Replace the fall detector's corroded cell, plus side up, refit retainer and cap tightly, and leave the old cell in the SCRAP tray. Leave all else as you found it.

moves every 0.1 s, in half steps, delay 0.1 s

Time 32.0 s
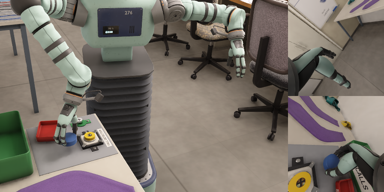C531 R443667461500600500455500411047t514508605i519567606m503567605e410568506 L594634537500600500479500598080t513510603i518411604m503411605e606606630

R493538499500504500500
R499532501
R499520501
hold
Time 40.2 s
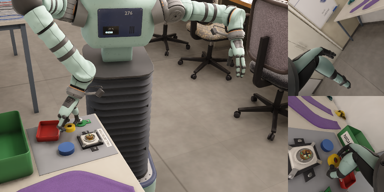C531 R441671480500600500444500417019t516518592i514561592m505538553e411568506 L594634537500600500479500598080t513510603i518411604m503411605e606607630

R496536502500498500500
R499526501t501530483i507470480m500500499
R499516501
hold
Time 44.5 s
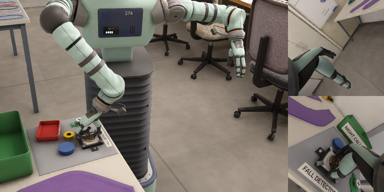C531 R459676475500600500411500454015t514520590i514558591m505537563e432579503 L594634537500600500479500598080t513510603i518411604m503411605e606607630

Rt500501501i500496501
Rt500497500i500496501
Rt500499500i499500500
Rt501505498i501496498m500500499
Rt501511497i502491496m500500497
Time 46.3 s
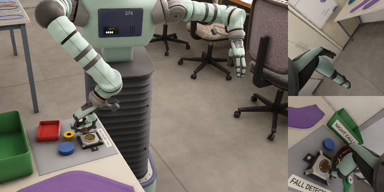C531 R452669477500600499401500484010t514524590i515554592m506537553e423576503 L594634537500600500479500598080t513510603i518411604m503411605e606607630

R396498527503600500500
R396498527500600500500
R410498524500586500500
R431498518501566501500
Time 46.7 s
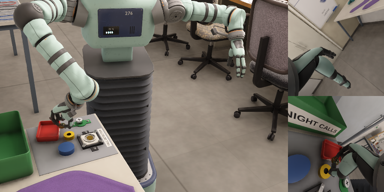C531 R430669482500600499417501555010t514524590i515554592m505538553e404579505 L594634537500600500479500598080t513510603i518411604m503411605e606607630

R454500512501546501500
R473504508500530500500
R487502505500514500500
hold
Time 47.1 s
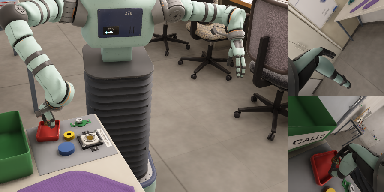C531 R421670485500600500438500579010t514524590i515554592m505538553e397581506 L594634537500600500479500598080t513510603i518411604m503411605e606607630

hold
hold
R497508503500500500500
R497522503
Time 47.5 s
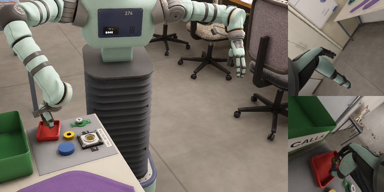C531 R421671485500600500438500579010t514524590i515554592m505538553e397581506 L594634537500600500479500598080t513510603i518411604m503411605e606607630

R499528501
R499530501
R499522501t502511496
R499514504
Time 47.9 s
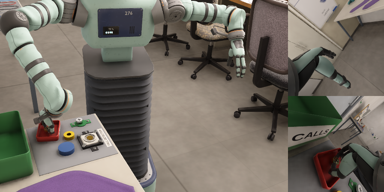C531 R421678485500600500438500579010t514524590i515554592m505538553e399586505 L594634537500600500479500598080t513510603i518411604m503411605e606607630

hold
R499500501
hold
hold
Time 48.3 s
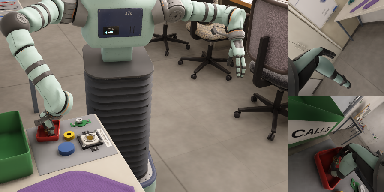C531 R421679485500600500438500579010t515523590i515554591m505538553e399587505 L594634537500600500479500598080t513510603i518411604m503411605e606607630

Rt500509497i502490495
R499500501t500503499i501496499
Rt500499500i500501500
Rt500499500
Rt500498500i500502500
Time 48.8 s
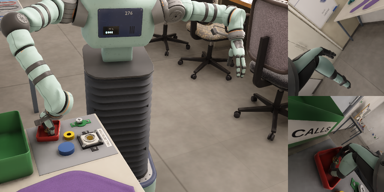C531 R421679485500600500438500579012t515522591i515555591m505538553e399587505 L594634537500600500479500598080t513510603i518411604m503411605e606607630

R496496502t500497500i500502500
R496482502t499496500i499504500
R500466503500498500500
R506456505500482500500t499499500m500499504
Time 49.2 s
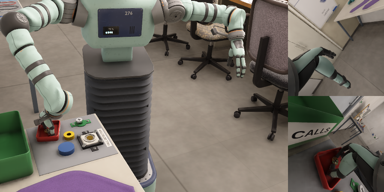C531 R421676485500600500438500579017t515519590i514558591m505538553e398584506 L594634537500600500479500598080t513510603i518411604m503411605e606607630

R513456512500462500500m500498506
R531472523500440500500m500498506
R550490535500422500500m500500505
R563496541500406500500m500501504
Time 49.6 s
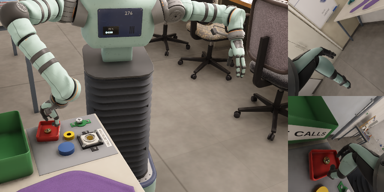C531 R426669488500600500414500552017t514518591i514560591m505536559e403576505 L594634537500600500479500598080t513510603i518411604m503411605e606607630

R567498545500398500500
R564498545500402500500
R555496540500414500500
R541496529501436499500
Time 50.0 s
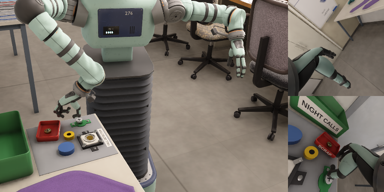C531 R441669498500600499402500480017t514518590i514560591m505537562e418570505 L594634537500600500479500598080t513510603i518411604m503411605e606607630

R525498520501460499500
R512500511500482500500
hold
R497498500501500499500
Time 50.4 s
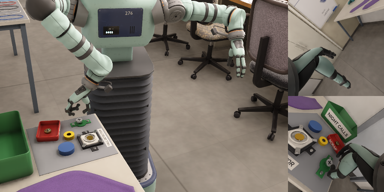C531 R446669502500600500411499454017t514518590i514560591m505537562e422569505 L594634537500600500479500598080t513510603i518411604m503411605e606606630

hold
hold
R497504500t500499500i500502500
R497512500
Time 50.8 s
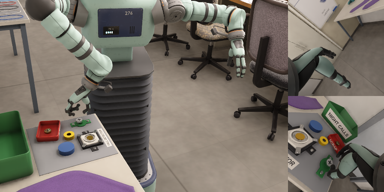C531 R446670501500600500411500454017t514518590i514560591m505537562e421570505 L594634537500600500479500598080t513510603i518411604m503411605e606607630

R497514500
R496512499
R497516500
R497520503
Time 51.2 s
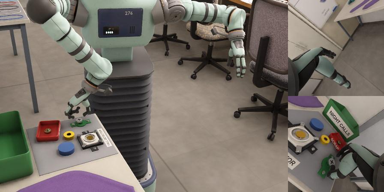C531 R446673501500600500411500454019t514517591i514562591m505537562e422573504 L594634537500600500479500598080t513510603i518411604m503411605e606607630

R496516502
R497510500
R499506501
hold
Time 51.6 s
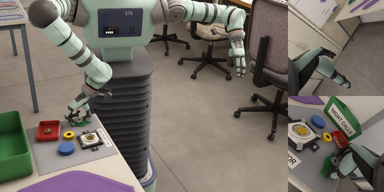C531 R446677501500600501411500455019t514517591i514562591m505537562e423576503 L594634537500600500479500598080t513510603i518411604m503411605e606607630

hold
hold
Rt500505500i500495500
hold
hold
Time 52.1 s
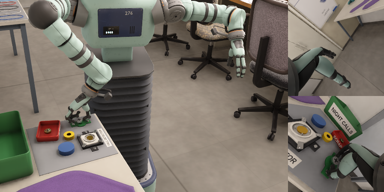C531 R446677501500600500411500455015t514521591i514558591m505537562e423576503 L594634537500600500479500598080t513510603i518411604m503411605e606607630

Ri500495500
Rt500497500
Rt500498500i500499500
Rt500503498i500497498m500500499
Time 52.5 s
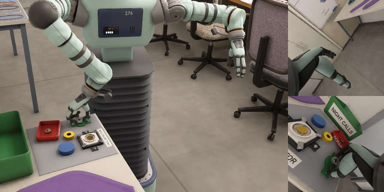C531 R446677501500600500411500455014t514520591i514555592m505537562e423576503 L594634537500600500479500598080t513510603i518411604m503411605e606607630

Rt501509497i501495497m500500497
R499492501i502493496
R499480501t501509498i502491497m500500497
R499468499t501508498i501491497m500500497
